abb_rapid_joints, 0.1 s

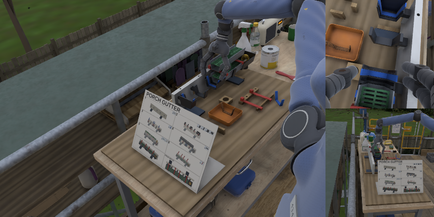R joints 39 114 -64 73 -68 49 92, 319 -1013 179, 28 33 -90, 84 -54 6, 85, tips 0 -54 177, 15 51 178, -15 56 178. Torso joints 691. Base. Camera 348 389 1050, 15 -78 -61, -99 -9 -13
MoveAbsJ [38.7,113.7,-64.2,72.7,-68.2,49.2,92.1], vmax, fine, tool0;
g_MoveTo 85.0;
Set_thumb [0.0,-53.8,176.6];
Set_index [15.2,51.1,177.9];
Set_middle [-15.2,56.4,178.3];
Set_torso [691.1];
Set_base [0.0,0.0,0.0];

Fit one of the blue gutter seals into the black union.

MoveAbsJ [33.1,116.0,-57.3,72.4,-72.2,45.9,93.1], vmax, fine, tool0;
g_MoveTo 76.2;
Set_thumb [0.0,-49.9,176.1];
Set_index [15.2,47.8,177.9];
Set_middle [-15.2,48.7,177.9];
